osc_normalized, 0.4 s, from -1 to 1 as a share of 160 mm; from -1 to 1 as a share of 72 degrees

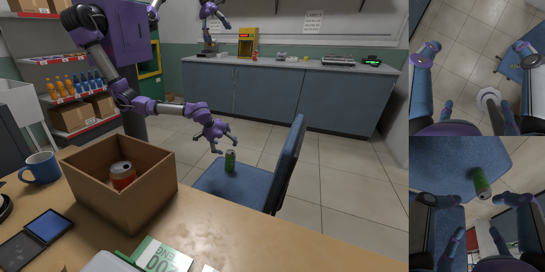R 661 -83 723, 37 45 -81, 15 84 53, 100, tips 0 -60 179, 60 0 179, 0 59 179, -60 0 178. L 466 414 1261, 40 15 -90, 84 -45 30, 195, tips 0 110 179, 110 0 179, 0 -110 179, -110 0 179. Camera 855 -1005 1283, -28 83 -48, 95 32 -1

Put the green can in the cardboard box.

[0.065, 0.361, -0.266, 0.022, -0.044, 0.143, -0.02, 0.000, 0.000, 0.000, 0.000, 0.000, 0.000, 0.000, 0.000, 0.000, 0.000, 0.000, 0.000, 0.000, 0.000, 0.000, 0.000, 0.000, 0.000, -1.00, 0.000, 0.000, 0.000, 0.000, 0.000, 0.000, 0.000, 0.000, 0.000, 0.000, 0.000, 0.000]
